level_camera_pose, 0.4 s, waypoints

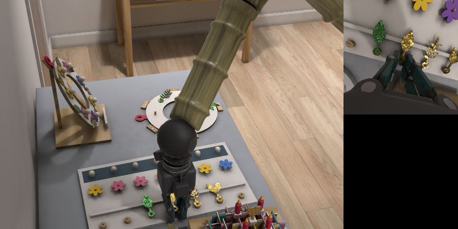R 18 931 807, 0 100 1, 96 0 27, 17. Camera 961, 1 62 79, 100 -1 0
R504733452500600501596500527017

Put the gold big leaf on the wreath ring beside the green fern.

R504720454500600500596500527013
